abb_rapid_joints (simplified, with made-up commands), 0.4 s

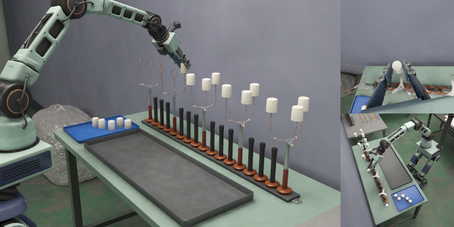R joints -6 40 -11 69 17 27 -13, 826 -6 331, 70 1 -71, 2 -100 0, 32. Torso joints 302. Base. Camera -505 -1156 696, 70 64 -32, 67 -74 -2
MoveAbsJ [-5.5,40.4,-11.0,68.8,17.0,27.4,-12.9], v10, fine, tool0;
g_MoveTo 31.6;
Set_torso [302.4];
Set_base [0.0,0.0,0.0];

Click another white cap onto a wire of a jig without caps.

MoveAbsJ [-5.6,41.3,-11.2,67.6,16.8,28.4,-12.5], v20, fine, tool0;
g_MoveTo 47.5;
Set_base [0.0,0.1,0.0];
